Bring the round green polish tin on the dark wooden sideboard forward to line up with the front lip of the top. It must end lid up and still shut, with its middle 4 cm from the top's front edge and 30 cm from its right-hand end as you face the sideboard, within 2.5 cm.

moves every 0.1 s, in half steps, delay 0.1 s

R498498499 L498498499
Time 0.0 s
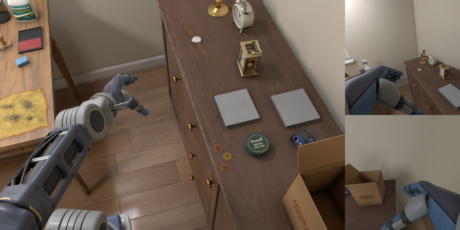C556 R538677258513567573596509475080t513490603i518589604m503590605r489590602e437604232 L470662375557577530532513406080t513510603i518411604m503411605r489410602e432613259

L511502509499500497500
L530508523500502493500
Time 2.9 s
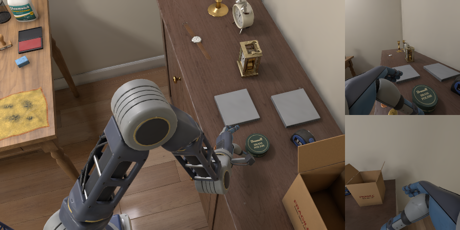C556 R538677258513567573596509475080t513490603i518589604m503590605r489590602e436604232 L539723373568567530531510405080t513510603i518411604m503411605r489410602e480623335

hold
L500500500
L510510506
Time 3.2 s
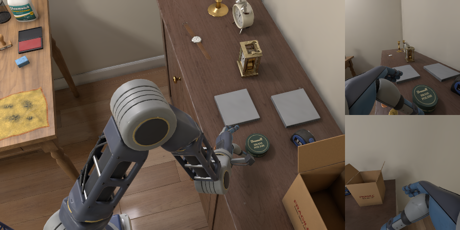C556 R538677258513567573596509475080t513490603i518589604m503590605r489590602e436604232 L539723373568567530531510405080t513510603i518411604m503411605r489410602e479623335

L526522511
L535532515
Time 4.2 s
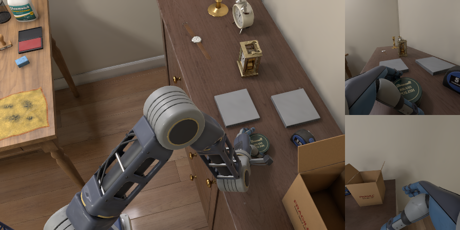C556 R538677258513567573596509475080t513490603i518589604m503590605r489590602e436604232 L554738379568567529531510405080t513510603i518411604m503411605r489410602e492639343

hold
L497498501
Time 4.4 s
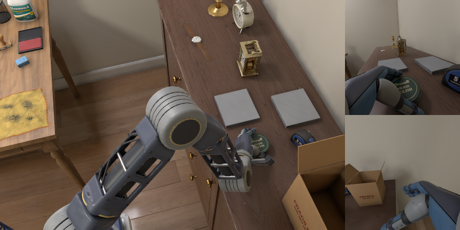C556 R538677258513567573596509475080t513490603i518589604m503590605r489590602e437604232 L555739379568567529531510405080t513510603i518411604m503411605r489410602e493640343

Lt500495501i500505501m500505500r500505500
hold
Lt500501500i500506501m500505500r500505500
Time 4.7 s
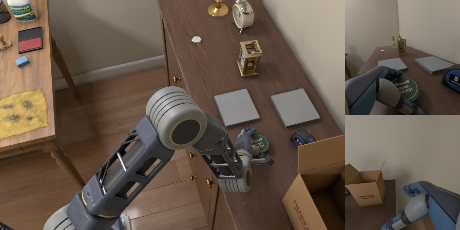C556 R538677258513567573596509475080t513490603i518589604m503590605r489590602e437604232 L555739379568567529531510405080t513510603i518412605m503411605r489411602e493640343

Lt500503499i500505500m500505500r500505500
Li500505500m500505500r500505500
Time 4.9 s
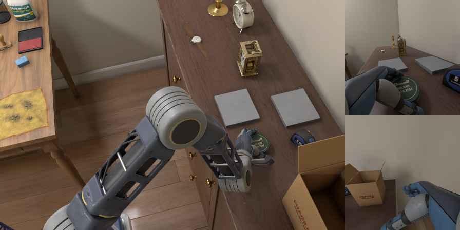C556 R538677258513567573596509475080t513490603i518589604m503590605r489590602e437604232 L555739380568567530531510405080t513508604i518417605m503416605r490415602e493640343

Li500499500m500505500r500505500
Lm500505500r500505500
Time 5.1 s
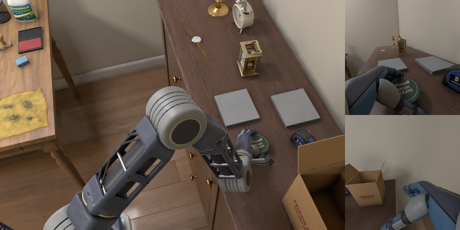C556 R538677258513567573596509475080t513490603i518589604m503590605r489590602e437604232 L555739380568567530531510405079t513510603i518420605m503419605r490419602e493640343

Lt499493502i500501500m500501500r500505500
Lt500487503i500507500m500501500r500504500
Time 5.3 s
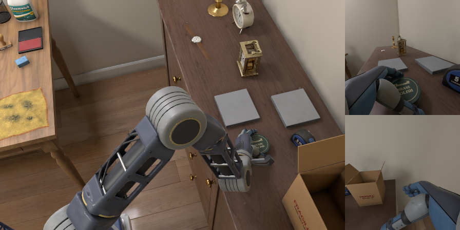C556 R538677258513567573596509475080t513490603i518589604m503590605r489590602e437604232 L555739380568567529531510405079t513511603i518417605m503420605r490422602e493640343

Lt500482503i500509501m500502500
Lt500482503i500509501m500506500r500503500
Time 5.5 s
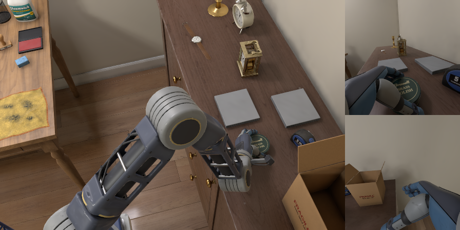C556 R538677258513567573596509475080t513490603i518589604m503590605r489590602e437604232 L555739379568567529531510405075t513507604i518420605m503419605r490423602e493640343

hold
Lt499486502i499509501m501507500r500504500
Lt498487502
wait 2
L497482498
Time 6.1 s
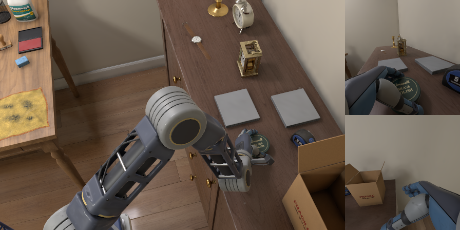C556 R538677258513567573596509475080t513490603i518589604m503590605r489590602e437604232 L555739379568567529531510405072t514505605i518421606m503420605r489423602e493640343

L493466493
L485458482
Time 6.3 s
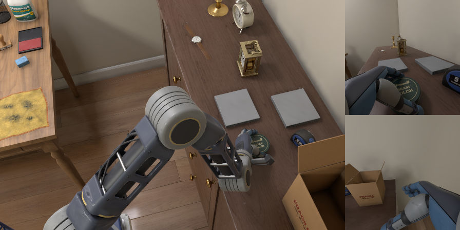C556 R538677258513567573596509475080t513490603i518589604m503590605r489590602e437604232 L555738379568567529531510405072t513505605i518421606m503420605r489423602e492639343

L477458472
L475466473
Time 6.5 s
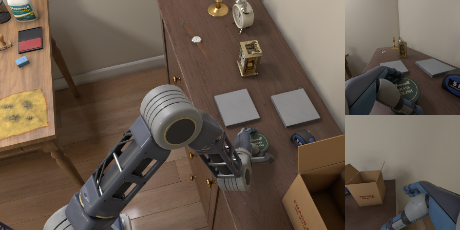C556 R538677258513567573596509475080t513490603i518589604m503590605r489590602e437604232 L554734378568567529531510405072t513505605i518421606m503420605r489423602e490636341

L479478477
L488490485
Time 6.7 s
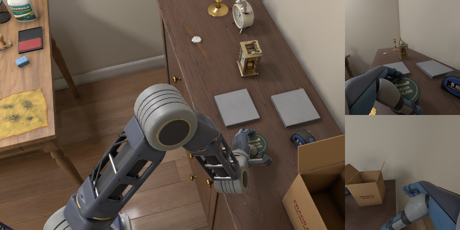C556 R538677258513567573596509475080t513490603i518589604m503590605r489590602e437604232 L551730375568567529531510405072t513505605i518421606m503420605r489423602e488632339

hold
hold
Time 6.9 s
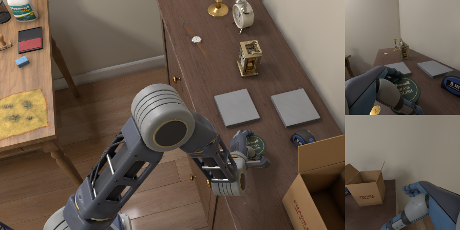C556 R538677258513567573596509475080t513490603i518589604m503590605r489590602e437604232 L550729373568567529531510405072t513505605i518421606m503420605r489423602e487630337

hold
L490496482500502500500
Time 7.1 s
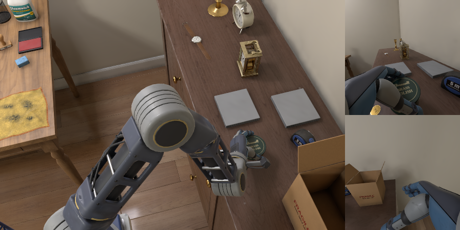C556 R538677258513567573596509475080t513490603i518589604m503590605r489590602e437604232 L550729373568567529531510405072t513505605i518421606m503420605r489423602e487631337

L481496462500504500500
L474496444500510500500
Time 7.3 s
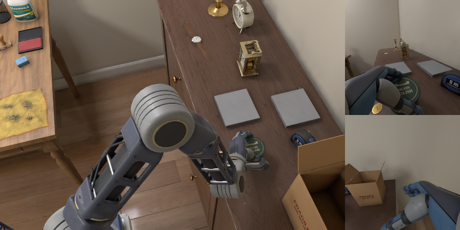C556 R538677258513567573596509475080t513490603i518589604m503590605r489590602e437604232 L549729370568567529530510405072t513505605i518421606m503420605r489423602e487630337

L469496432502516501500
L466500425500518500500
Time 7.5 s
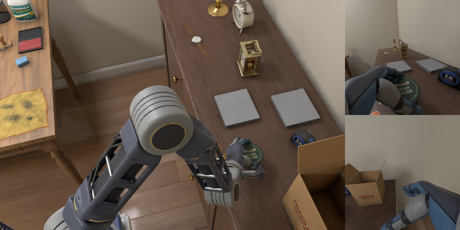C556 R538677258513567573596509475080t513490603i518589604m503590605r489590602e437604232 L546729364569567526526510404072t513505605i518421606m503420605r489423602e487629335

L467504428500516500500e501496487
L469508436500514500500
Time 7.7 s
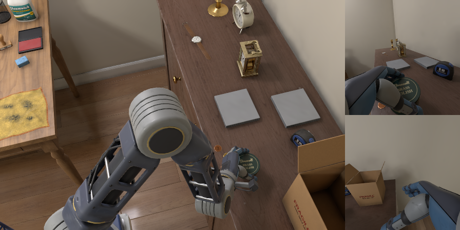C556 R538677258513567573596509475080t513490603i518589604m503590605r489590602e437604232 L542729356571567521519510402072t513505605i518421606m503420605r489423602e486627332

L474514444500510500500
L479520454500506500500
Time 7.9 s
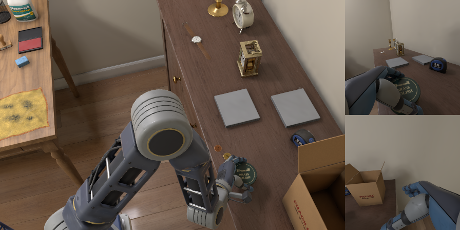C556 R538677258513567573596509475080t513490603i518589604m503590605r489590602e437604232 L539730349572567518515511402072t512505605i518421606m503420605r489423602e487627331

L483524463500504500500
L489526477
